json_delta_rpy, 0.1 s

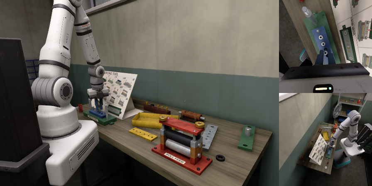R 408 -8 71, 10 9 -99, 65 -76 0, 14. Base. Camera -495 -453 402, 95 20 -25, 20 -98 -5

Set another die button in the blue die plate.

{"arm": {"position": {"x": 0.1, "y": 0.1, "z": -0.6}, "grip": 0.00}}
